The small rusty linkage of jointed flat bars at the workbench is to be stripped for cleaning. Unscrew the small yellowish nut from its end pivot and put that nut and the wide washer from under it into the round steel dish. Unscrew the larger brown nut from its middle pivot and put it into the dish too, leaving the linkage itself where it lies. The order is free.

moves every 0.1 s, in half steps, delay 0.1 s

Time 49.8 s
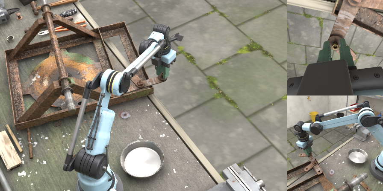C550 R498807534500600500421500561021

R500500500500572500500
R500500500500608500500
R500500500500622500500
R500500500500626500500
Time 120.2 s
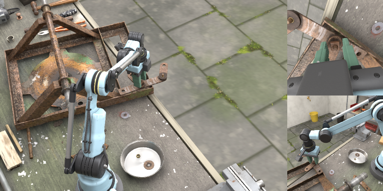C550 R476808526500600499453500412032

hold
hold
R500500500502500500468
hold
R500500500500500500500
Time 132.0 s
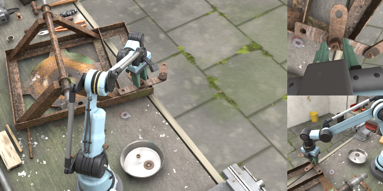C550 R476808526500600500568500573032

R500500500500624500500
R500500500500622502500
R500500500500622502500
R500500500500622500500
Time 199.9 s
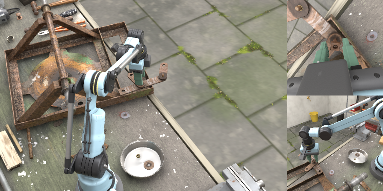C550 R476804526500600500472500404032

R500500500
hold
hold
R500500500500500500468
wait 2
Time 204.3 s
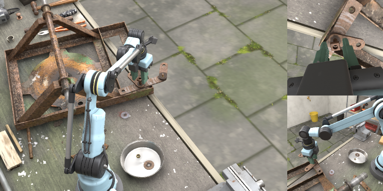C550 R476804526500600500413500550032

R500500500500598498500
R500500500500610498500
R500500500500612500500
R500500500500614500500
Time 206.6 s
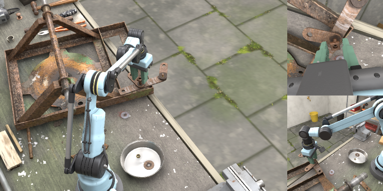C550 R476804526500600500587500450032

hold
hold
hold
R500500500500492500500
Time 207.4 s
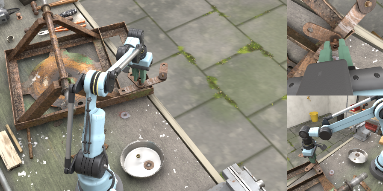C550 R476804526500600500597500478018

R500502500500388500500
R500502500500386500500
R500502500500386500500
R500502500500386500500
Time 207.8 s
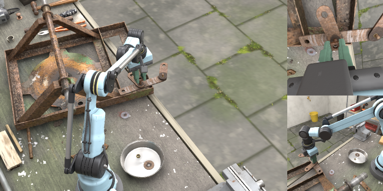C550 R476804526500600500585500553018

R500502500500384500500
R500502500500386500500
R498502500500386500500
R498500500500394500500
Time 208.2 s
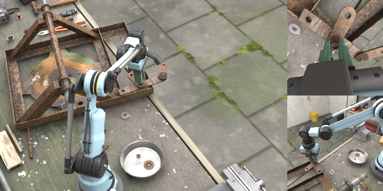C550 R476804526500600500521500598018

R500494500500430500500
R500488500500470500500
hold
R500496500
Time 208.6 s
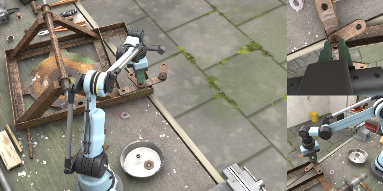C550 R476803526500600500471500596018

hold
hold
R501484490500508500500
R501472474500520500500
R508472436500542500500
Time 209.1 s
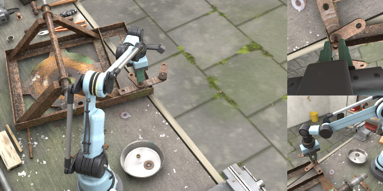C550 R476801524500600500474500596018

R512480401500564500500
R513490377500584500500
R511496370498594500500
R511500368498602502500
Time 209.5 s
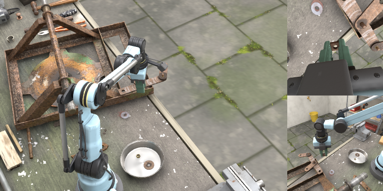C550 R479797504500600501521499598018

R514500367498606502500
R514500367498610500500
R514502367498612500500
R513510369498612500500
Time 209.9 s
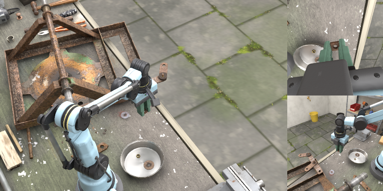C550 R481797478500600500581500558018

R513522377498608500500
R509544404498604500500
R505562440498596500500
R504558470498584500500
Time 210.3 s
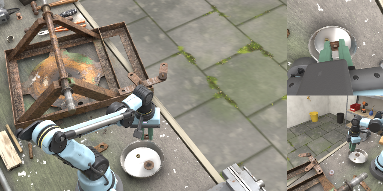C550 R483804456500600501599500488018

R503542488500570500500
R500522498500544500500
hold
hold
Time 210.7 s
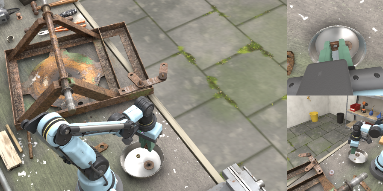C550 R484811453500600500586500449018

R500498500500500500500
hold
hold
R500516500
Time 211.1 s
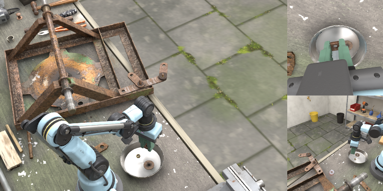C550 R483811453500600500586500449018

R500534500
R500544500
R500544500
R500536500
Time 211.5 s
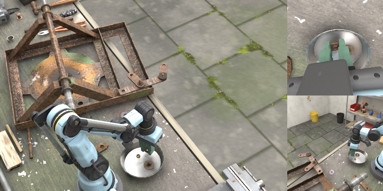C550 R483818453500600500586500449018

R500524500
hold
hold
R500500500
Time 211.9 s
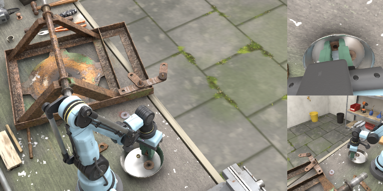C550 R483822453500600500586500449018

hold
hold
R500500500500500500512
hold
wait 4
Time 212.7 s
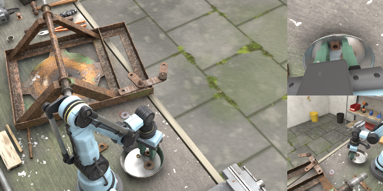C550 R483822453500600500586500449030

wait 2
R500486500
R500468500
R502444500
R504426502
R508410508
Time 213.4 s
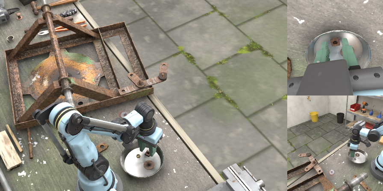C550 R484816453500600500586500449030

R511402513
R515410515
R517428515
R515448513
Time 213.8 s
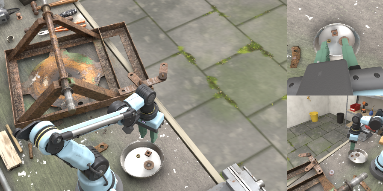C550 R486797455500600500586500449030

R509466511
R506482506
hold
hold
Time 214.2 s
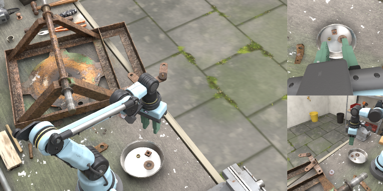C550 R488789457500600500586500449030

hold
hold
hold
hold
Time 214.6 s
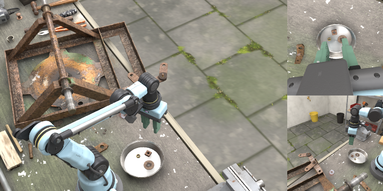C550 R488789458500600500586500449030

hold
hold
hold
hold
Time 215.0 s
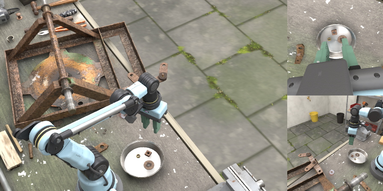C550 R488789458500600500586500449030

done
